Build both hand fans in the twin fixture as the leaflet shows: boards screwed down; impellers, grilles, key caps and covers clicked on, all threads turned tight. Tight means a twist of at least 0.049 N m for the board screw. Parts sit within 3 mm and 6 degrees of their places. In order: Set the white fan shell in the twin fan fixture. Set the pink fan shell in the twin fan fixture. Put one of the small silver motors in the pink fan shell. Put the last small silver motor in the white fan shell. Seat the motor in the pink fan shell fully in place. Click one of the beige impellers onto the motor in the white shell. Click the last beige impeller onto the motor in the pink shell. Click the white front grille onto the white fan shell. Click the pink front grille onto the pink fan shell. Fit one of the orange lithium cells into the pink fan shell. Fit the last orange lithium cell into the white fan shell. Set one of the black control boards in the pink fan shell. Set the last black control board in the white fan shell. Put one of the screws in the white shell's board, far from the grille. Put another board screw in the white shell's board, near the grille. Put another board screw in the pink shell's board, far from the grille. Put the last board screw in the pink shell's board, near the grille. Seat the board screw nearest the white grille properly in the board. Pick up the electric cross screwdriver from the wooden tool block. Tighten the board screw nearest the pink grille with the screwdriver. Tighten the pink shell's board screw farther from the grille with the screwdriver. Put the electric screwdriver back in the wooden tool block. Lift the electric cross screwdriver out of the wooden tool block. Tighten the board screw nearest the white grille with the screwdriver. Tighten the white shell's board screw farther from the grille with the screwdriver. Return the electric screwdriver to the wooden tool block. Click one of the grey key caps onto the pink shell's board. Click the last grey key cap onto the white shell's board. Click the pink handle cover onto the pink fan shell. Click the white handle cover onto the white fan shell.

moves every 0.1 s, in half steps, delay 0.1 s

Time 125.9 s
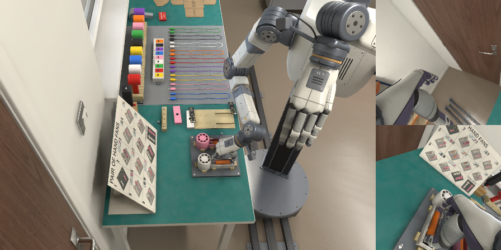C553 R547824441500600500400500497044t516507625i515586625m506545563r490543556l478542551e561765524 L562648361500600500542500591096t515512623i521394624m504394625r487393622l472396602e646636393

Rm500499505r500499502l500499501
Rm500498507r500498506l501498505
R500494500m500498508r500498504l500498504
R500484500m500500506r500499507l501499506
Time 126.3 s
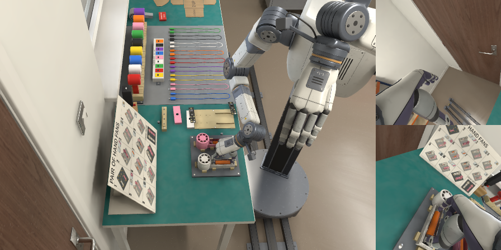C553 R547824441500600500400500497044t515506625i515587625m506543569r490541559l478540554e561765524 L562648361500600500542500591096t515512623i521394624m504394625r487393622l472396602e646636393

R500480500t500510500i500488500m500500505r500499506l500499505
hold
R502496501t500510500i500488500m500500501
Rt500507500i500495500
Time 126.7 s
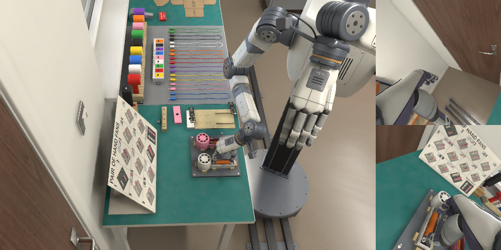C553 R547821441500600500400500497031t515514625i515577625m506543574r490540566l478539559e561765525 L562648361500600500542500591096t515512623i521394624m504394625r487393622l472396602e646636393

Rt500501500i500496500
Rt500501500i500499500
Rt500501499i500497499
Rt500507499i500493499m500500498r500500498l501500499
Rt500502500i500501500m500501500r499500500l501500500
